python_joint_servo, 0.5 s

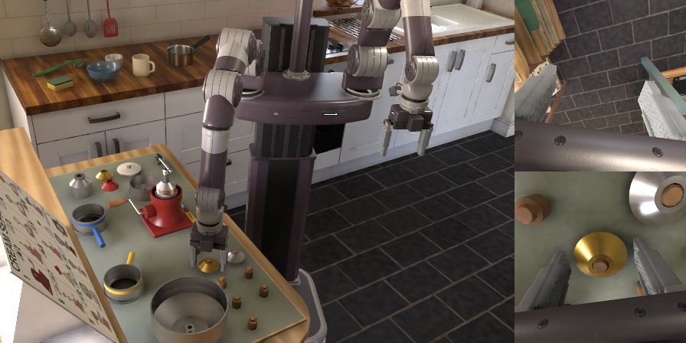R joints 17 62 36 65 0 16 -2, 449 -308 30, 1 0 -100, 26 97 0, 72. L joints 2 13 14 112 0 41 -2, 405 197 363, 0 0 -100, 0 100 0, 94. Torso joints 924. Base. Camera 1521 -371 1012, -84 14 -53, 12 99 6
right.servo_j([0.297, 1.088, 0.624, 1.140, 0.000, 0.281, -0.035])
right.gripper.move(0.072)
left.servo_j([0.027, 0.224, 0.247, 1.952, 0.000, 0.718, -0.026])
left.gripper.move(0.094)
torso.move(0.924)
base.move(0.000, 0.000, 0.000)

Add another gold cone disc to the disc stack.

right.servo_j([0.297, 1.077, 0.624, 1.148, 0.001, 0.287, -0.037])
right.gripper.move(0.046)
left.servo_j([0.027, 0.225, 0.247, 1.952, 0.000, 0.719, -0.026])
